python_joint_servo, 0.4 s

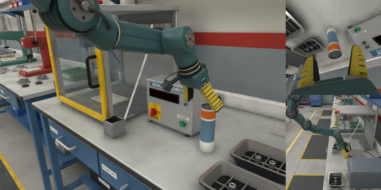R joints -47 -20 52 47 -9 -53 19, 363 258 177, 38 23 -90, -52 85 0, 92. Torso joints 635. Base. Camera 165 -413 443, 1 95 -32, 100 -2 -5
arm.servo_j([-0.815, -0.351, 0.901, 0.815, -0.149, -0.924, 0.333])
arm.gripper.move(0.092)
torso.move(0.635)
base.move(0.000, 0.000, 0.000)

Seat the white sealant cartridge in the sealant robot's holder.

arm.servo_j([-0.814, -0.321, 0.875, 0.790, -0.153, -0.902, 0.336])
arm.gripper.move(0.082)
